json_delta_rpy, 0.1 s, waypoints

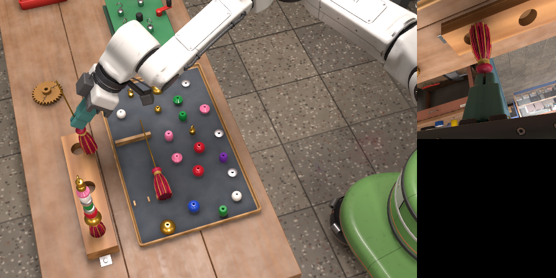R 912 -377 140, 61 -9 -79, 28 95 11, 2. Base. Camera 996 369 1095, -26 -50 -83, -89 46 0

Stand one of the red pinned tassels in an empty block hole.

{"arm": {"position": {"x": 9.5, "y": -7.8, "z": -2.2}, "rotation": {"roll": -5.3, "pitch": -3.9, "yaw": 4.7}, "grip": 0.00}, "base": {"forward": 0.3, "left": 0.0, "turn_left": 0.0}}
